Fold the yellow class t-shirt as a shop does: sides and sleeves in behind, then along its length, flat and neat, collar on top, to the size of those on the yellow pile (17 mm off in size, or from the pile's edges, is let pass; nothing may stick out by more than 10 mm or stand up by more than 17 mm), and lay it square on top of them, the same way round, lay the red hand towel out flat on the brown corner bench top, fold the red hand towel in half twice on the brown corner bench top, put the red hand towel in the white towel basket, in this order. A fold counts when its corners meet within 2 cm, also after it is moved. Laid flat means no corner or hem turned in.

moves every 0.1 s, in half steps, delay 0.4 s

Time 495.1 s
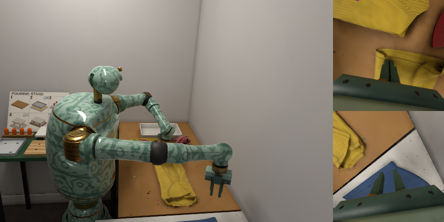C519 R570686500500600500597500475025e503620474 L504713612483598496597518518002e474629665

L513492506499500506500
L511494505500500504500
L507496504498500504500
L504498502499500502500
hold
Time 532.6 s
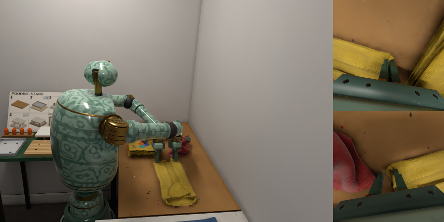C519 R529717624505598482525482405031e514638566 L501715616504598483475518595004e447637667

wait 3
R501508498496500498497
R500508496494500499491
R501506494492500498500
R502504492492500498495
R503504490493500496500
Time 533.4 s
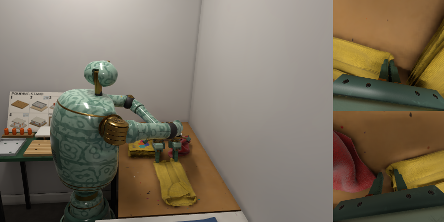C519 R529717624505598482525482405030e514638567 L501715616504598483475518595004e447637667

R504504488495500497493
R502504487
R501502489496500500497
R502502492498500499500
R500500496
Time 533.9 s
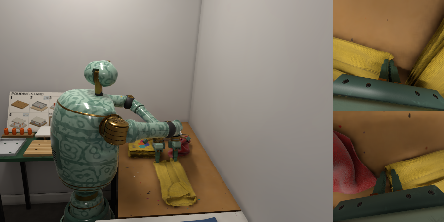C519 R529717623506597478525477406018e512638569 L501716617504598483474518595004e447637668

R501500494502500501500
R501500494502500501495
R500500496
hold
R501500498
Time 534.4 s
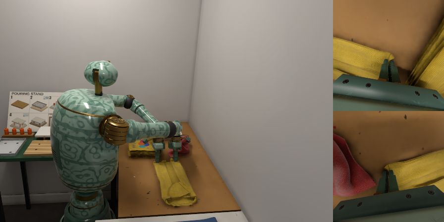C519 R530717621507597476525475406006e514638567 L501715616504598483475518595004e447637667

hold
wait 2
R499496497502500501500 L498496499
R499490497504500502500 L498492499
R500484500504500500500 L500488500
R499482502506500501500 L500484500
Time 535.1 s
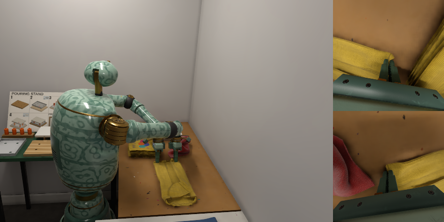C519 R530717620506597476525476406003e514638566 L501715616504598483475518595004e447637667

R498480499505500503500 L498482499
R498480499505500503500 L498482499
R498482499 L500484500
R500488500504502502500 L500490500
hold
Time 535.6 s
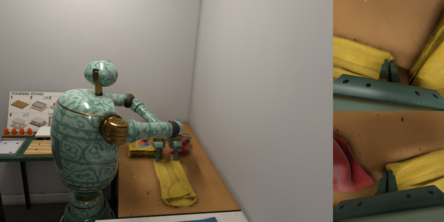C519 R530713620505598481525480405003e518635563 L501712616504598483474518595004e447635668

L498498499
hold
hold
hold
hold
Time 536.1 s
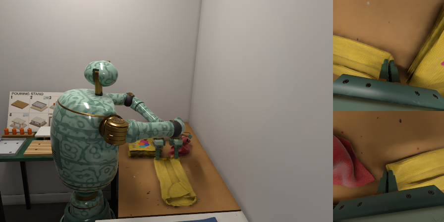C519 R530711620504598483525483405003e519634561 L501710616504598483474518595004e446633669

hold
L499498497
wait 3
R500494496 L499496497
R499490493 L499492493
R501486489 L502486487
R503482486 L503480486
R504478484 L504478484
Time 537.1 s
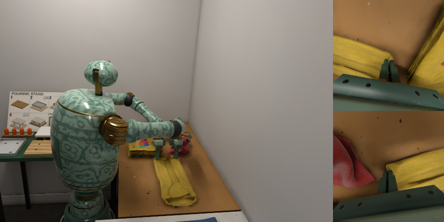C519 R530711620504598483525483405003e519634561 L501710616504598483474518595004e447633668

R503476481 L503476481500502500500
R503476481 L501476480
R504474479 L504474479
R504472479502500501500 L504472479503500499500
R505470476 L503470477
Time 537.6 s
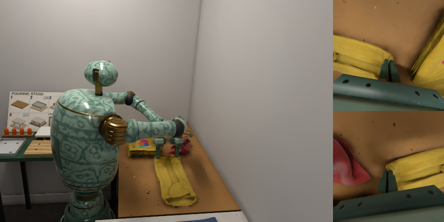C519 R531706616504598483525483405003e523630556 L502705612504598483475518595004e449630667

R504470473502500501500 L503470475504502502500
R504470473504502502500 L504470473
R504470473 L504470473502500501500
R504470473503500499500 L503470475502500501500
R503472475504500500500 L503472475504500502500
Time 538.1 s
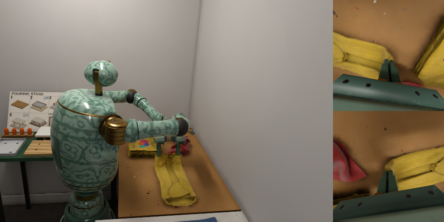C519 R532699611504599484525484405003e526626551 L503698607504599484475516596004e451626664

R505472476 L503472475504500500500
R506474474504500502500 L504472473
R506472474505500503500 L504472473502502501500
R504472473505500503500 L504474473504502502500
R504474473505500503500 L504474473
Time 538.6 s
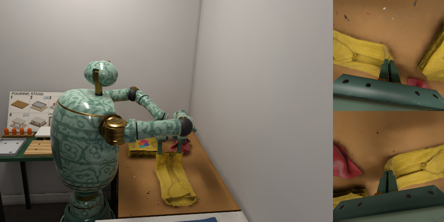C519 R534691604503599488524487404003e530621541 L505690600503599487475513596004e455620658

R504476473506500501500 L503476475504500502500
R504476473506502501500 L503476475504500500500
R504478473506502501500 L504478473504500500500
R506478474505500503500 L503480475504502502500
R506480474504500502500 L503480475504502502500
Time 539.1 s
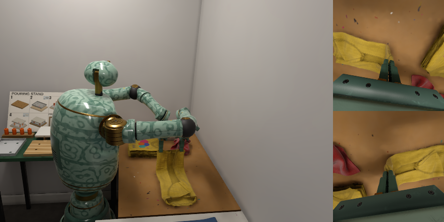C519 R535684597502600493524492403003e533617531 L506683593502599490476510597004e458615651

R504482473504500500500 L504482473504500500500
R503482470506500501500 L505482471504500500500
R504482469505500503500 L504482469506502501500
R506482470505502503500 L504484469
R507484472506502501500 L504486473504500502500
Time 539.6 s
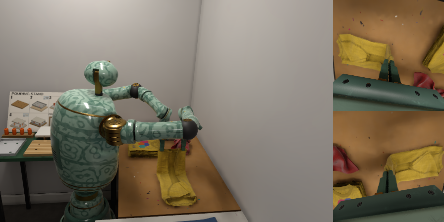C519 R537678589501600498524498403003e534615518 L508677586501600494476506597004e462609642

R505486476506500501500 L503486477504500502500
R504488479 L502488479
R501492485502500501500 L501492485503500499500
R500494491502500501500 L501494489
R500498496
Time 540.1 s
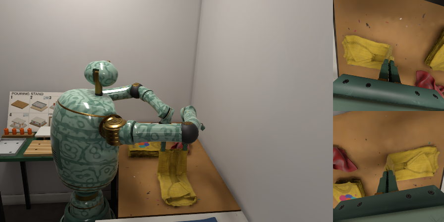C519 R539674582499600503523503403003e533614509 L510673579500600498477502597004e464607634

hold
hold
hold
R498498499
hold
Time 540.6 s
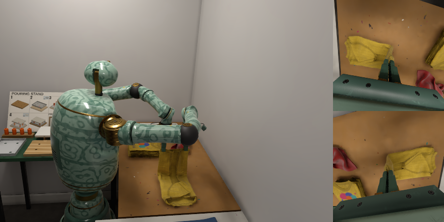C519 R540673579499600505523505403003e533614504 L510672575500600500477500597004e464606629

R499498502 L499500502
R498498508 L499500506 B500500498
R496498512500498500500 L497498510502498501500 B500499495
R497500514 L496498513 B499498493
R496500518502496501500 L496498513500496500500 B499498492
R494498521503496499500 L496500518500496500500 B499498490
R493498528501496498500 L496500522500496500500 B500498488
R494500530500494500500 L494500526500494500500 B499497487
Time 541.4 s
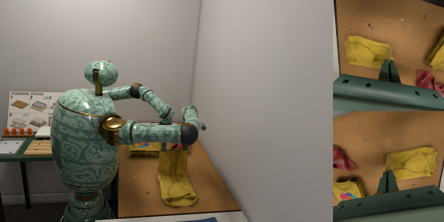C519 R540673580499600505523505403003e533614505 L510672576500600500477500597004e465606629

R492500534500494500500 L493498528500494500500 B499497486
R491498536500494500500 L492498530500494500500 B499496484
R491496540501494498500 L493498532500492500500 B499496482
R490498542503492499500 L494500535502492501500 B499496481
R489500544502492501500 L491500536502492501500 B499496480
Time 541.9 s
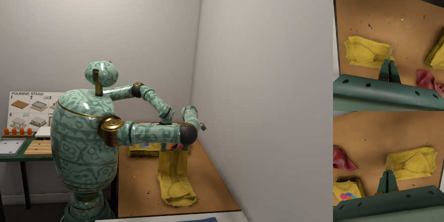C519 R540673579499600505523505403003e531614505 L510672576500600500477500597004e467605631

R489500548500492500500 L489498539500492500500 B498496479
R489498550500492500500 L490498542500492500500 B498495478
R488498552500490500500 L489498544502492501500 B498495477
R488498552503490499500 L492500543502490501500 B499495477
R488500552503492499500 L491500545500490500500 B499495477
